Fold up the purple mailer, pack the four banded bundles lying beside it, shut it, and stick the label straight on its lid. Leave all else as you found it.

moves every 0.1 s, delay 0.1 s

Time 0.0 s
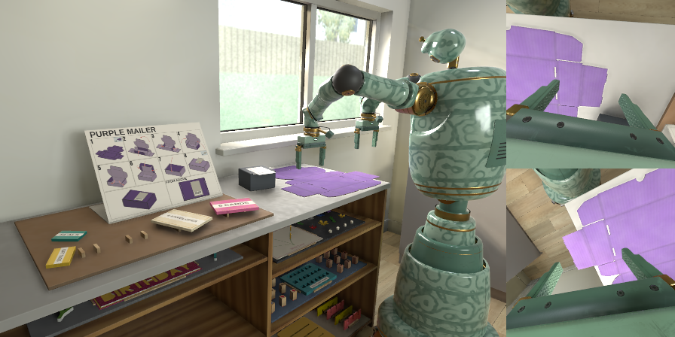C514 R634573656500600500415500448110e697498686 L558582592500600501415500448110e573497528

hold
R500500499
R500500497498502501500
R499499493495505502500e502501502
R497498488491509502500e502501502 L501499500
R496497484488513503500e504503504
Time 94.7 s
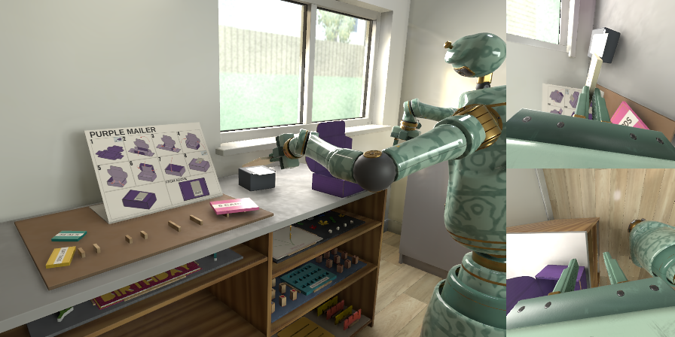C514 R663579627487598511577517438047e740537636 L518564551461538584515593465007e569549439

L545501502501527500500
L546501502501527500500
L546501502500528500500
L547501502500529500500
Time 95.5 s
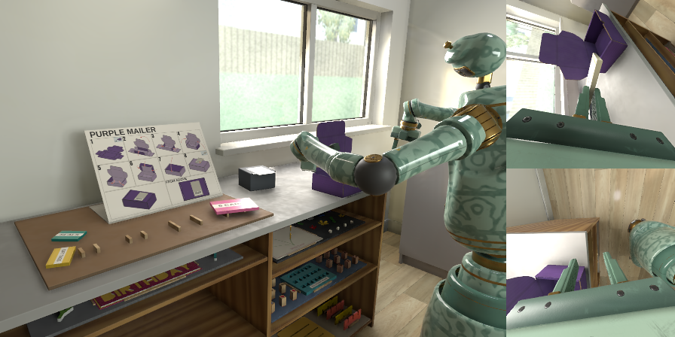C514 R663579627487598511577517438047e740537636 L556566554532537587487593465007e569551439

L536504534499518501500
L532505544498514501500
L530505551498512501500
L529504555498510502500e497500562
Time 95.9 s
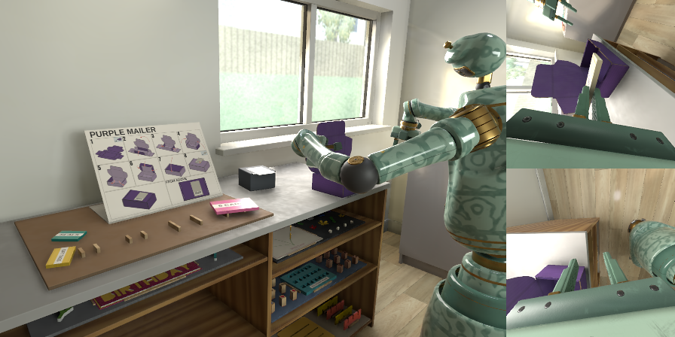C514 R663579627487598511577517438047e740537636 L571569570552540575477592467007e566556458

L528504557498510502500e502497564
L528505556498510502500e508495567
L527505556498509502500
L525504551499508502500
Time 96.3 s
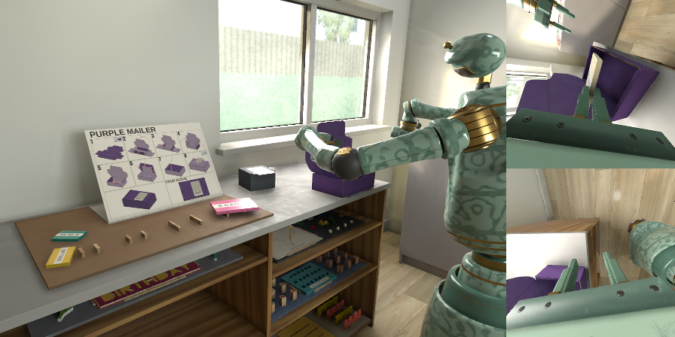C514 R663579627487598511577517438047e740538636 L583571595563544564469590469007e567555486

L516503532499505501500
L506501513
hold
L499499499
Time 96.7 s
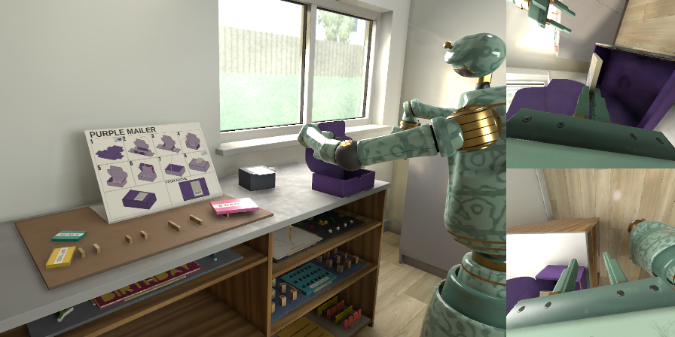C514 R663579627487598511577517438047e740538636 L589572606566545559466589470007e573553504

hold
hold
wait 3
R501499499 L500499499
hold
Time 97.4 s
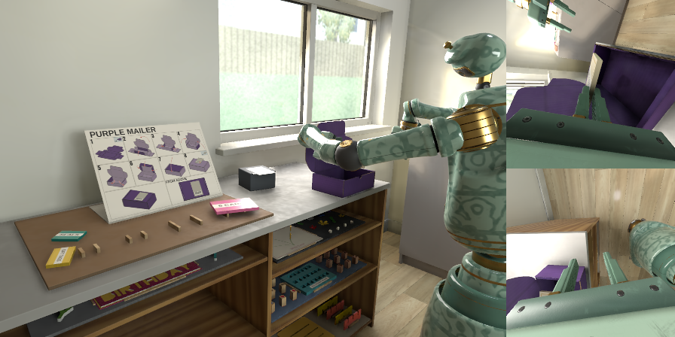C514 R663579627487598511577517438047e740538636 L589572606566545560466589470007e573553504

hold
R500499500
hold
L504508503500500501500
L511524508499500502500
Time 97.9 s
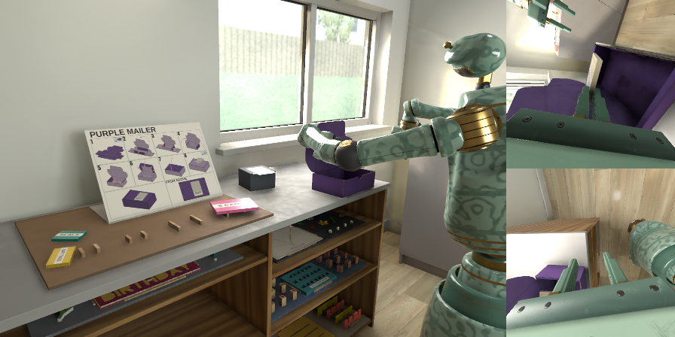C514 R663579627487598511577517438047e740537636 L589572606566545560466589470007e573553504

L515534511499500502500
L514534511499500502500
L510528507498500502500
L507521504497500503500
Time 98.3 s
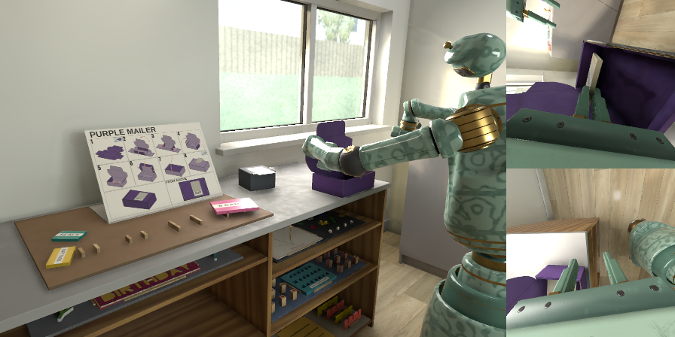C514 R663579627487598511577517438047e740537636 L594586611565548558464588468007e578558508

L504513503
L501506501
L500501500500500500540
L500499499500500500540
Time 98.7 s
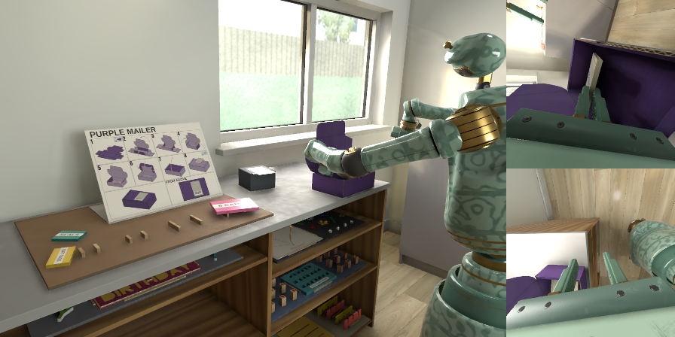C514 R663579627487598511577517438047e740537636 L596591612564551557462586466008e580559510

L501499499500500500538
hold
hold
hold
L500502500497500504500
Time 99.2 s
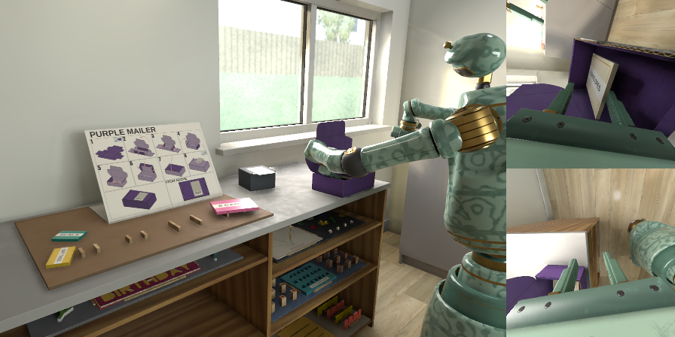C514 R663579627487598511577517438047e740537636 L596591612564551557462586466060e580559510

L500508500492500509500
L501512500489500512500
L501513500488500514500
L500513500487500514500e503480515
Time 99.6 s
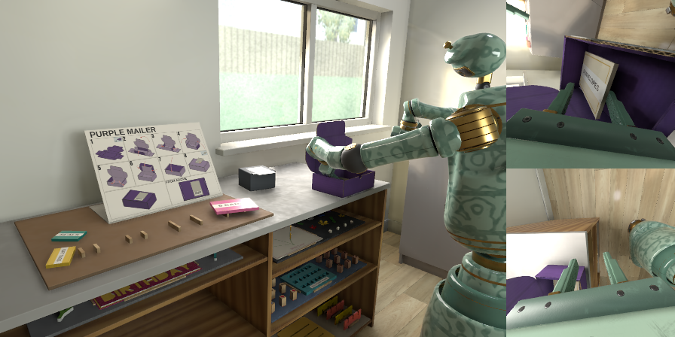C514 R663579627487598511577517438047e740537636 L596594612558563552453578458060e580556512

L500513500487500514500e506480517
L499512499488500514500
L500512499488500514500
L499512498487500514500
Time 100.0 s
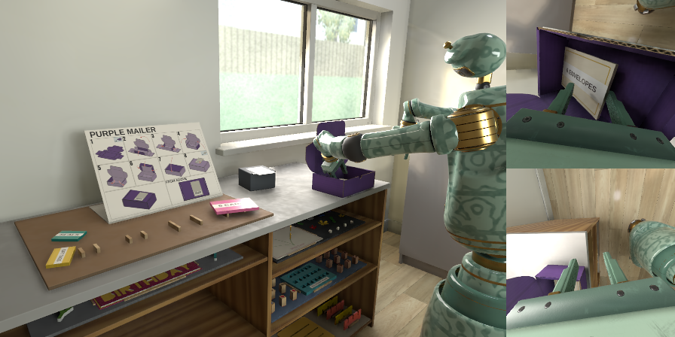C514 R663579627487598511577517438047e740537636 L596600612542582538439557446060e583549519

L499513498487500514500
L498513498487500515500
L498513497485500517500
L498508498488500514500
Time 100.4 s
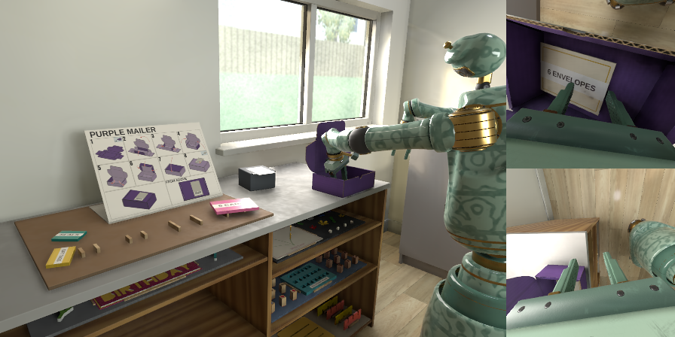C514 R663579627487598511577517438047e740537636 L595606611524595521429531437060e591544528

L500503499494500508500
L499501499498500503500
L500500499
hold
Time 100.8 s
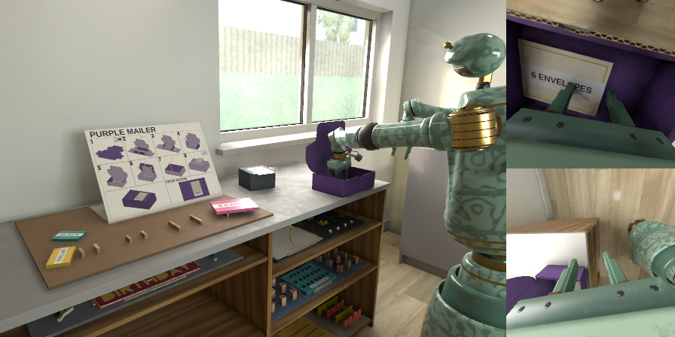C514 R663579627487598511577517438047e740537636 L594608611510599510426514434060e599543534

hold
hold
L498471498499500501500
L495445495498501503500
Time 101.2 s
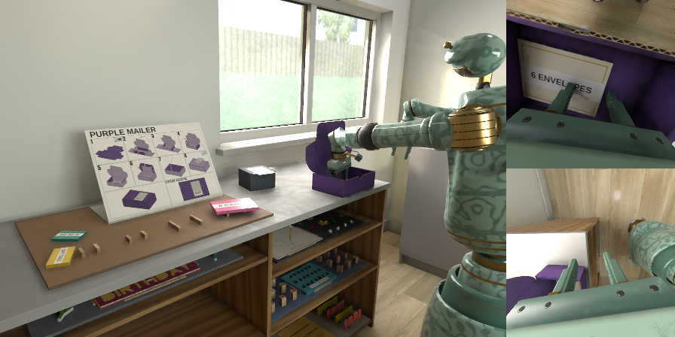C514 R663579627487598511577517438047e740537636 L594608610510599509426514434060e599543534

L490442488498504506500e478464489
L485454480500509508516
L476470469502515511500
L469483459504520514500
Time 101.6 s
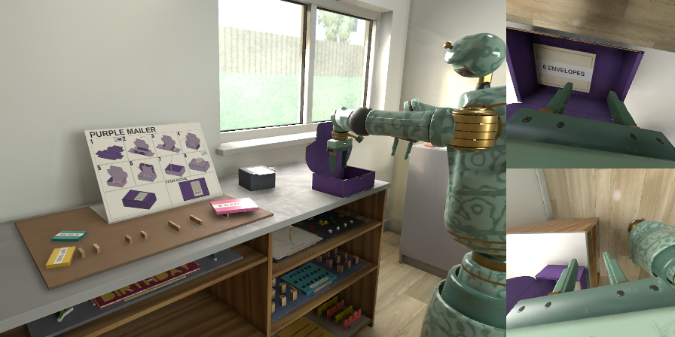C514 R663579627486598511577517438047e740537636 L589585605500600509419505441076e589530529

L466490455505523515500
L466491455505523515500
L464490456505523516500
L462491456504523516500
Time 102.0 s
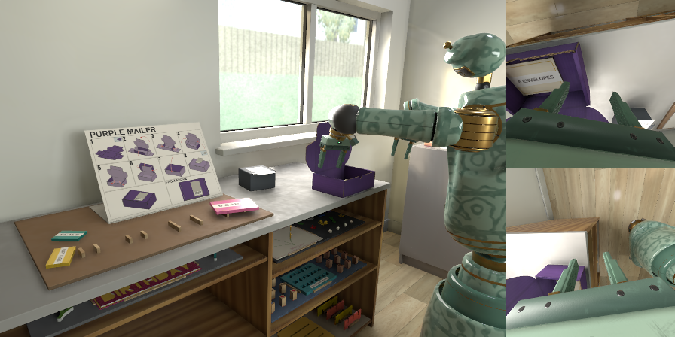C514 R663579627486598511577517438047e740537636 L574581586482597519405489470076e571526508

L458492456504522516500
L454494457504521516500
L451495458504521517500
L448495460504521517500
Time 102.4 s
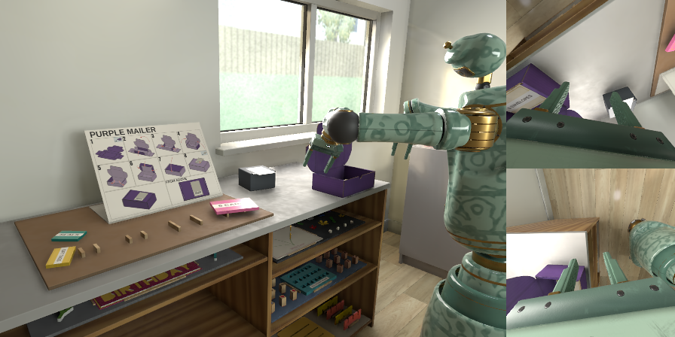C514 R663579627486598511577517438047e740537636 L555578568468589534406467500076e561529481

L448495460504521517500
L449495460504521517500e508508438
L449495460504521517500e512504443
L449495460504521517500e514502450
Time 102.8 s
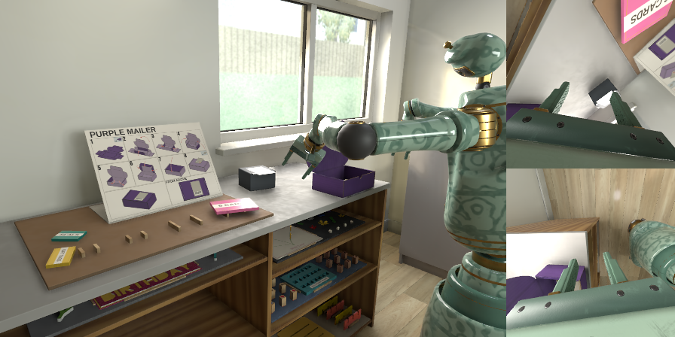C514 R663579627486598511577517438047e740537636 L533576551461577550421444524076e562534454

L450496460504521516500
L452495462504520516500
L456495464504519516500
L458495466504518515500
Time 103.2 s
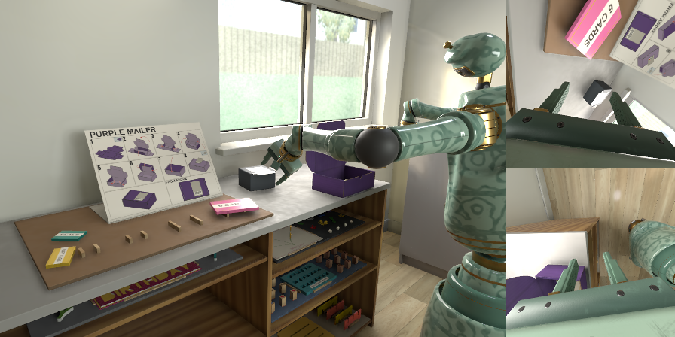C514 R663579627487598511577517438047e740537636 L512574534462564566446426541076e567534436

L459497468504517514500e505515494
L459501468504517515500e502523503
L464509472505515514500
L474520482507511512500
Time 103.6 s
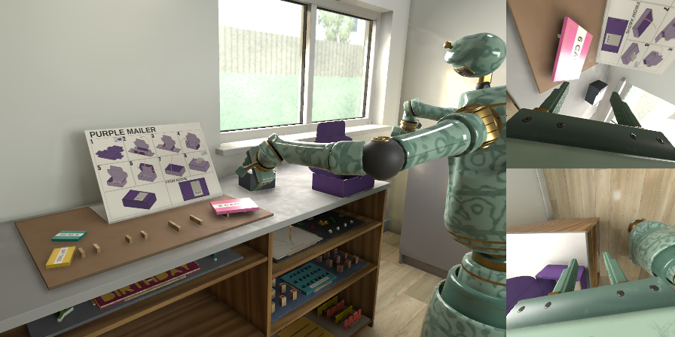C514 R663579627486598511577517438047e740537636 L494574520468553579474415546076e570540433

L484532493508507509500e501535519
L492541501509503506500e505543522
L498538503507500504500e507539519
L500522502504499502500e506523511
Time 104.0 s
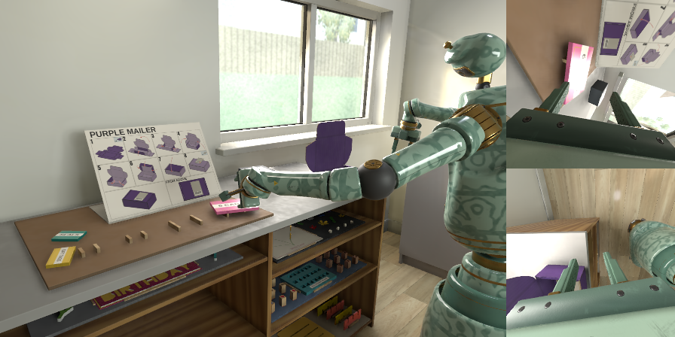C514 R663579627487598511577517438047e740537636 L488589517471539587487408537076e570555441

L501506501
hold
hold
hold
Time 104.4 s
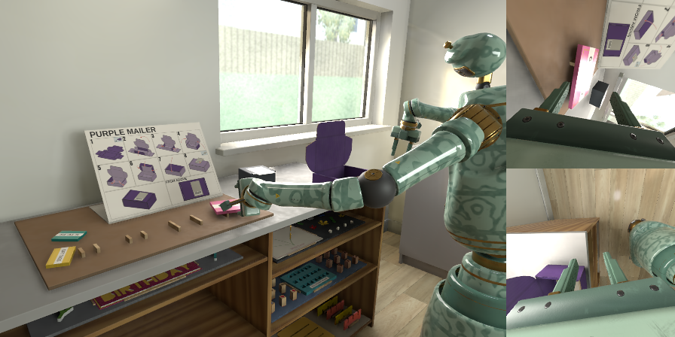C514 R663579627487598511577517438047e740537636 L488592518469537588488407535076e572561443

hold
hold
L500499501
hold
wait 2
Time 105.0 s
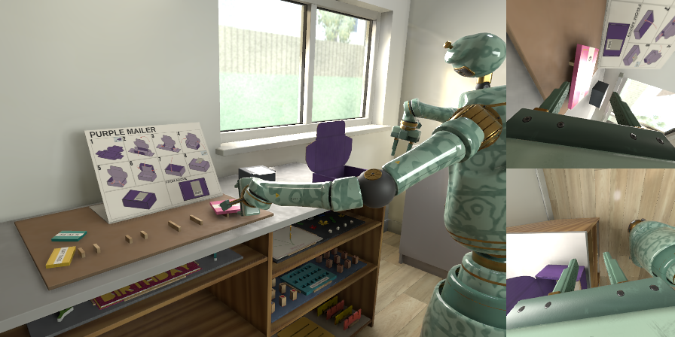C514 R663579627487598511577517438047e740537636 L488592518469537588488407535076e571560444

L500505508502500501500
L498511517504500501500e501516522
L497512520504500501500e500517528
L496508518502500501500e499511526
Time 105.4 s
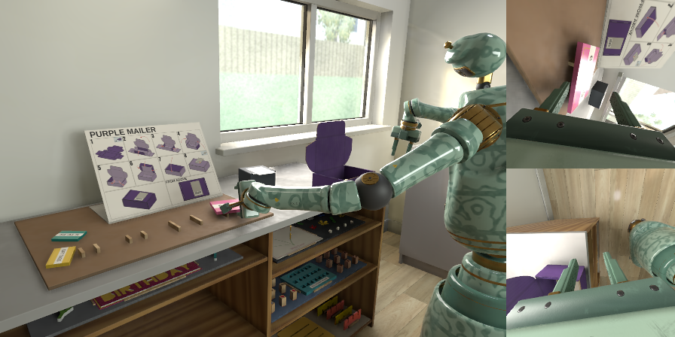C514 R663579627487598511577517438047e740537636 L487595523469533589489406531076e571564448

L495502515e498505523
L496501513500500500460e498502520
L497499509500499500460
L499499503500499500460
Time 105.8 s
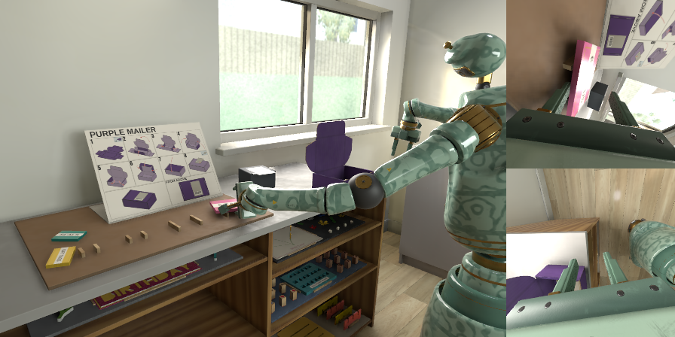C514 R663579627487598511577517438047e740537636 L485597529469532590489405530055e571567458

L500499500500500500460
hold
hold
hold
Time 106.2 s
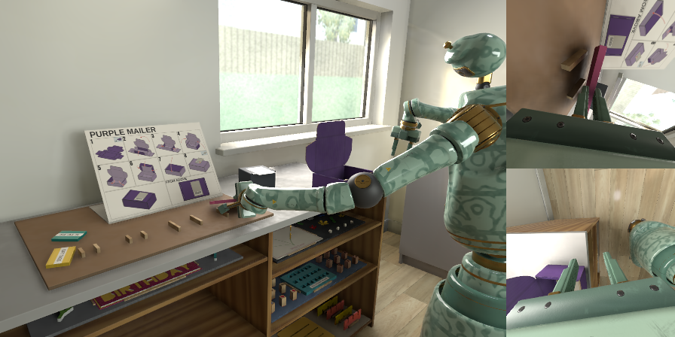C514 R663579627487598511577517438047e740537636 L485597530469532589489405530009e571566460

hold
hold
L502484495
L503469491
L505457489499500500500
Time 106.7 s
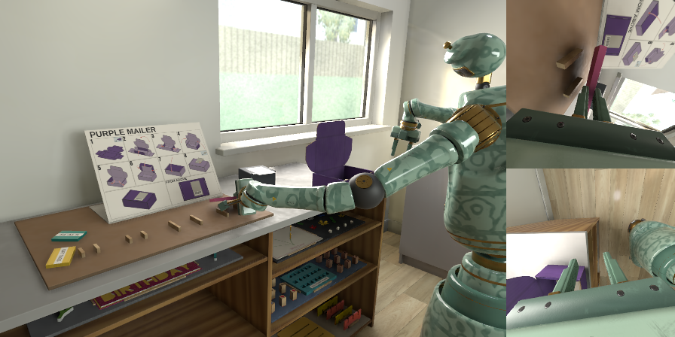C514 R663579627487599511577517438047e740537636 L485592528469532589489405530009e571566457

L505451492498500500500
L505450495498500499500
L508453497498500499500e496476479
L517463502498498499500e501479475
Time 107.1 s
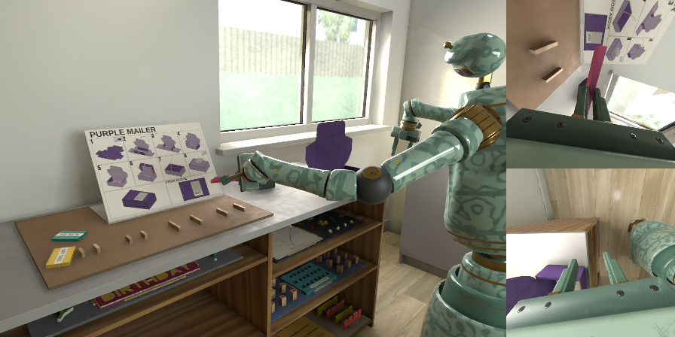C514 R663579627487598511577517438047e740537636 L487572525469535588488406533009e570559446

L527474509499497499500e506484472
L540488518499495500500
L551498525499493500500
L557502528500493499500
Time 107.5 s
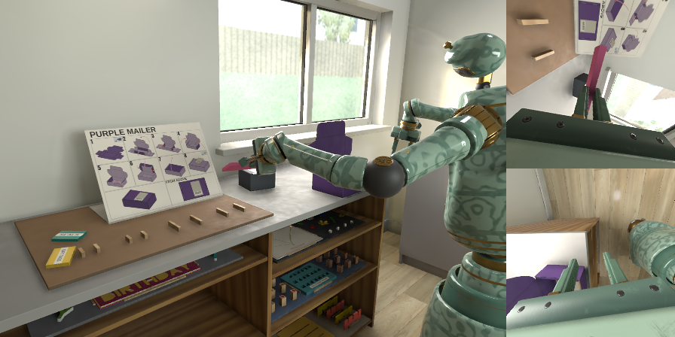C514 R663579627487599511577517438047e740538636 L500564530462538584485408536009e572551434

L558504529500494499500
L558504530500493499500e504518504
L557504530500492499500
L556503529500491500500
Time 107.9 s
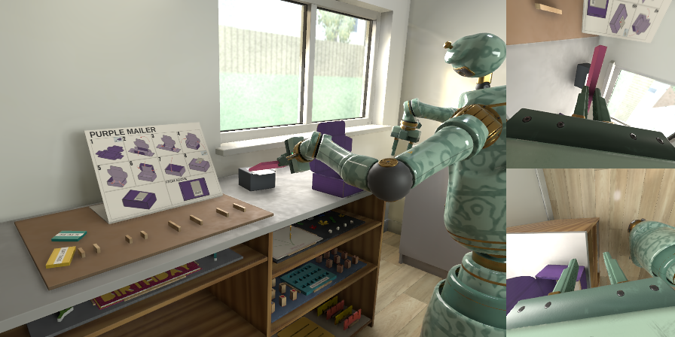C514 R663579627487598511577517438047e740537636 L525566543453540579480408534009e574552430

L556502529501492500500
L556503529501492499500
L555504529500492499500
L553504532499493500500
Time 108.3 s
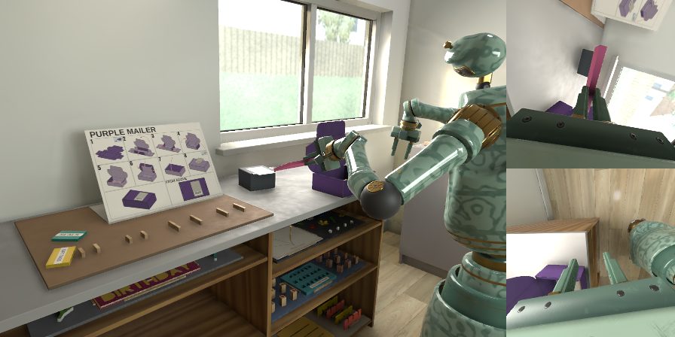C514 R663579627487599511577517438047e740537636 L549568555444540573475408531009e575568444

L552505535499494500500
L550506539499496499500
L547507543499498499500
L546508545499500499500
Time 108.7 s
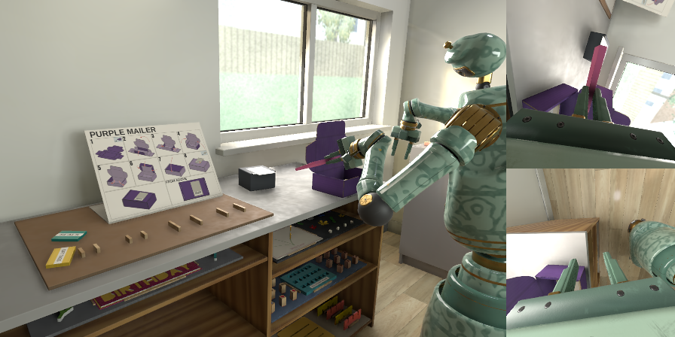C514 R663579627487598511577517438047e740537636 L571570571439541568472409531009e583584471

L546509546499501499500
L546508546499501499500
L545508546499500499500e531499549
L544508546499500499500e529494545
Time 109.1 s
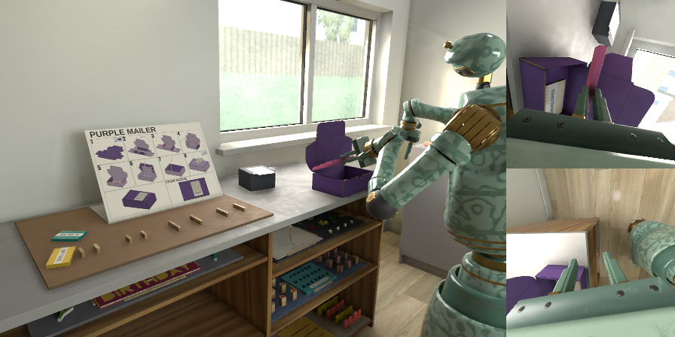C514 R663579627487598511577517438047e740537636 L591574591439543567471410532009e597589495

L542508543499501499500e528491540
L528505528
L512502511500501499500
L502501502
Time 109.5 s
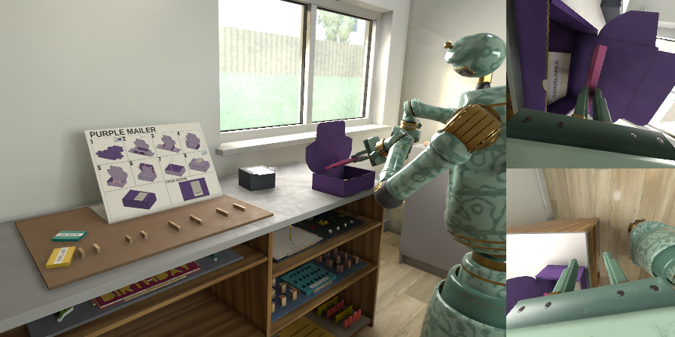C514 R663579627487598511577517438047e740537636 L605577606440545566470411534009e609586512

hold
hold
hold
hold
hold
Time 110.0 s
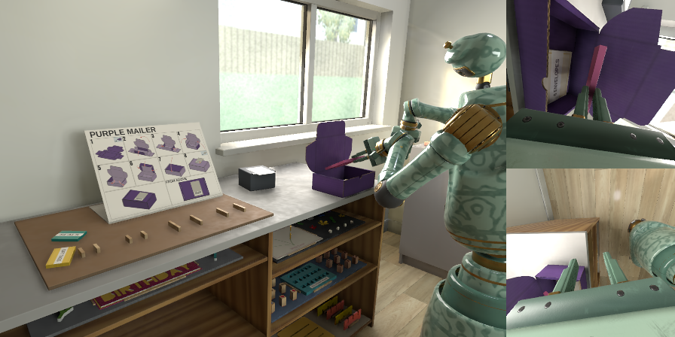C514 R663579627487598511577517438047e740537636 L606577606440545566470411534009e609586512

L500500499
hold
hold
L500499499
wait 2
L493512508495500496500
L487523516491500492500
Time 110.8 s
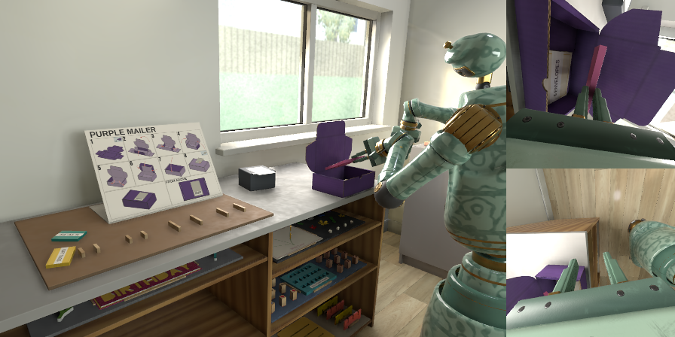C514 R663579627487598511577517438047e740537636 L605578606441546566469411535009e609586512

L487526517490500491500
L489523514492500492500
L493520509495500494500
L496516504497500497500
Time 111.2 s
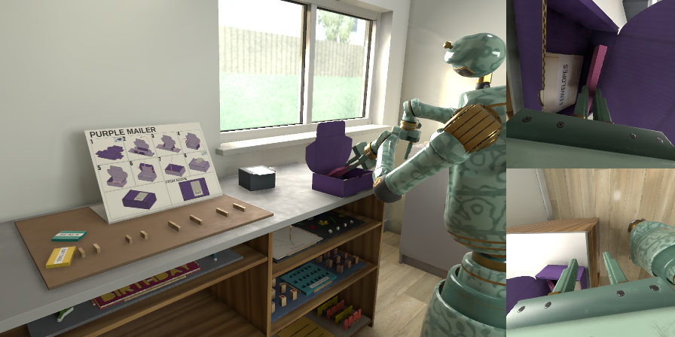C514 R663579627487598511577517438047e740537636 L600589613447562558459421546009e609583516

L498509501
L500503500499501499540
L500500500500500500540
L500499500500500500536
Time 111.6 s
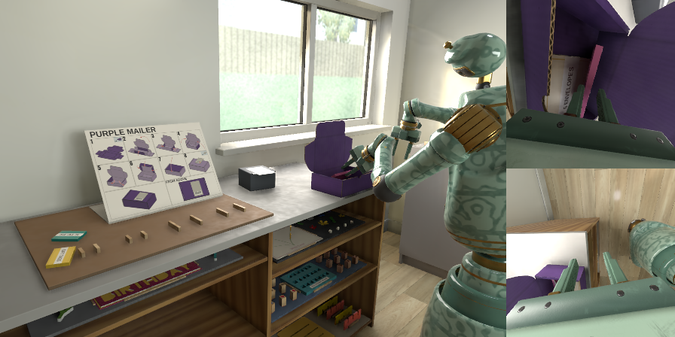C514 R663579627487598511577517438047e740537636 L599592614449564557457423548039e609582517

hold
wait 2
L500501499499500500500
L499507500495500496500
L499514501490500491500
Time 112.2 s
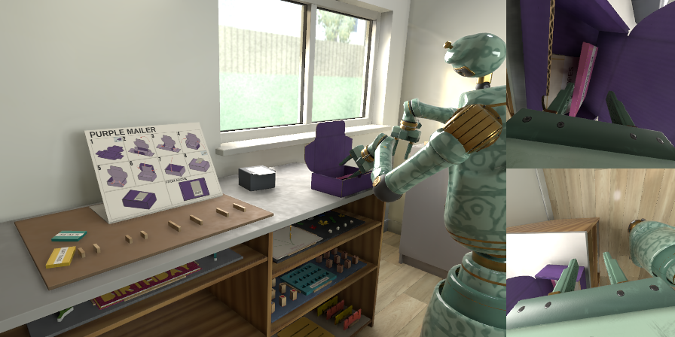C514 R663579627487598511577517438047e740537636 L599592614449564557457424548060e609582517

L499515501488500488500
L500515499487500488500e504488514
L502514498487500488500e500485514
L503512498487500488500e496482514
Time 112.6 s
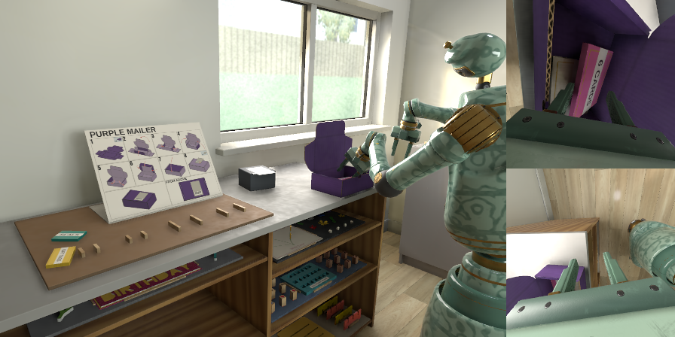C514 R663579627487598511577517438047e740537636 L599599614460580544447440560060e611579521

L504511496487500488500e493479514
L504509496486500488500e492475514
L503508497484500486500e494467519
L501507498483500485500e498461522
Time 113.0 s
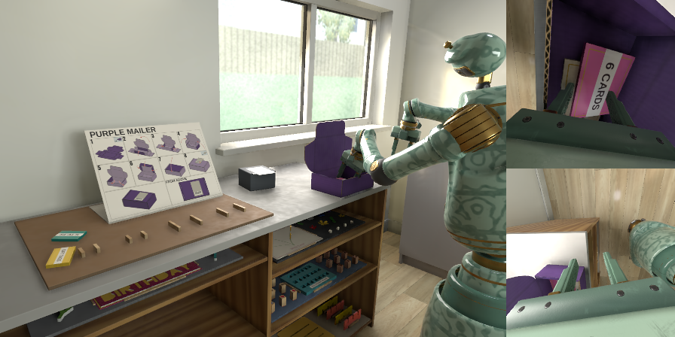C514 R663579627487598511577517438047e740537636 L600604613476593527438464570060e609570528

L500503499489500489500e501471516
hold
hold
L500499499500500500500
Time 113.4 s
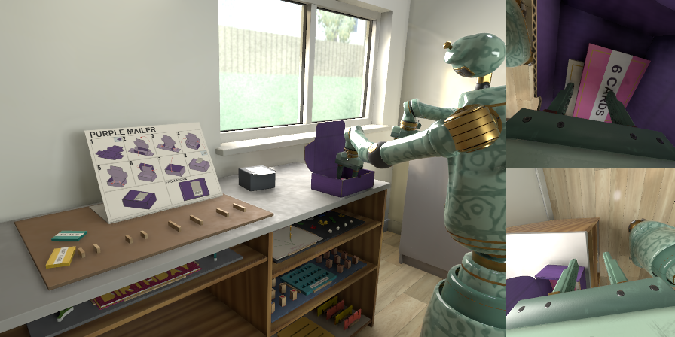C514 R663579627487598511577517438047e740537636 L600606613490599511434486574060e609558534

hold
hold
R499500493498508500532 L500473500497500497500e498479507
R497500486495515501500 L498449499494499494500e496459513
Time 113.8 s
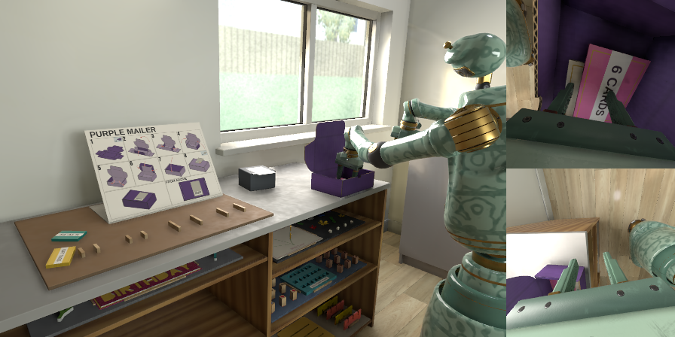C514 R663579627487598511577517438047e740537636 L600606612491599511434486574060e609558534

R496499483494518501500 L494446494496496493500e487463506
R496499483494518501500 L488458486500491493516e476485493
R495500483494518501500 L478475476505485492500e463513475
R496500483494518501500 L472489467509480491500
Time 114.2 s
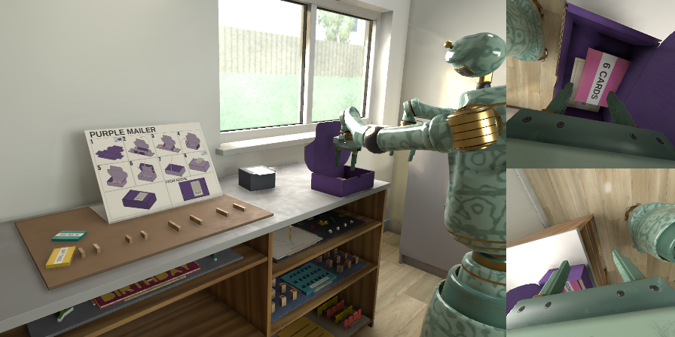C514 R661579621487599506559512420079e737538637 L598586610499600506429495570076e603546536

R496500483494518500500 L469496461511477491500
R496499484494518500500 L468497460511477492500
R496499484494517501500 L469497461511477492500
R497499486495516501500 L471497465510479492500
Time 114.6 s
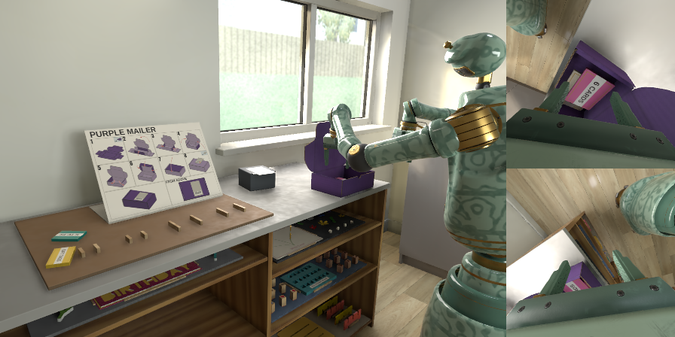C514 R659579614488599501535505406079e733538638 L585582595507597523410496544076e585559517

R498499491497510500500 L482498478506487495500
R499500496498504500500 L493499491502494498500
L499500498
hold
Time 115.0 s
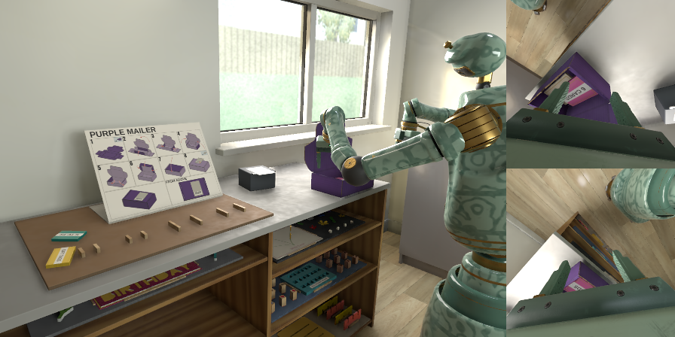C514 R658579610487599497520500402079e732538638 L576581586508594534403500524076e579565503

hold
hold
B501501500
B502502501
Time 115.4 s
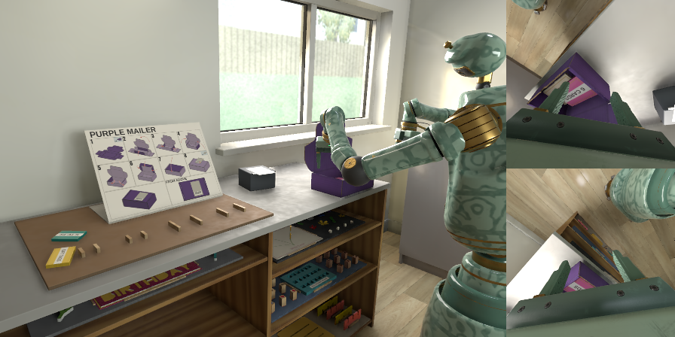C514 R658579610487599497520500402079e732538638 L576581585508594534403500523076e579565503

B503504502
R500499499 B504506503
B506508504
B507509505
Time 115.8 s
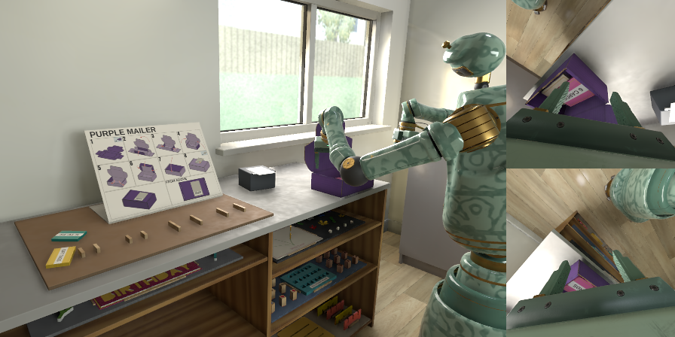C514 R656579609487599497520500402079e729538638 L574581584508594534403500523076e577565502

B509510505
B510512506
B511514507
B512516508
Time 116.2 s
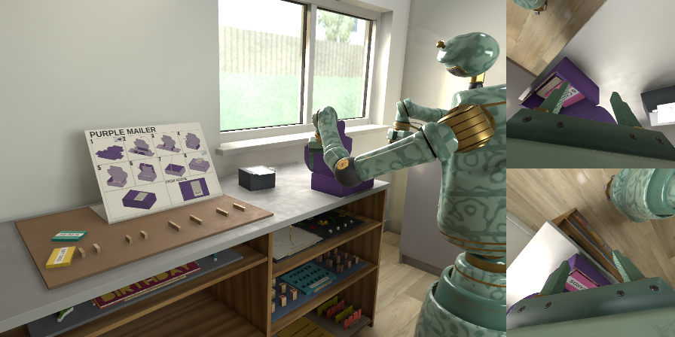C514 R649579608487599497522500402079e721538637 L567581581507594534402500521076e571565499

B513517509
B514519510
B516520510
B517521511
